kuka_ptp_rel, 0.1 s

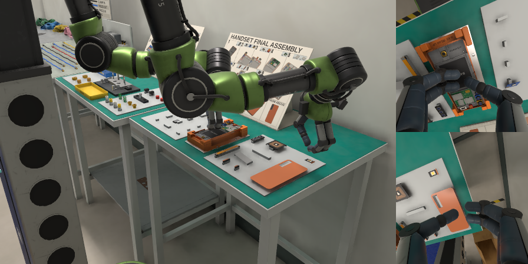R joints 26 7 92 40 -103 87, 483 -338 93, 0 0 -100, -26 -97 0, 10, tips 0 -14 129, 12 13 131, -12 13 131. L joints -40 7 83 -39 -100 -78, 435 7 44, -1 0 -100, 43 90 -1, 6, tips 0 12 130, 12 -12 131, -12 -11 130. Torso joints 735. Base. Camera -229 -817 527, 54 73 -43, 80 -60 -2

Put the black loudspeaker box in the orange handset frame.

R: PTP_REL {A1 0.01, A2 -0.03, A3 0.05, A4 0.01, A5 -0.02, A6 0.00}
R: GRIP(10.2)
L: PTP_REL {A1 0.25, A2 0.15, A3 -0.16, A4 -0.03, A5 0.17, A6 -0.18}
L: GRIP(6.2)
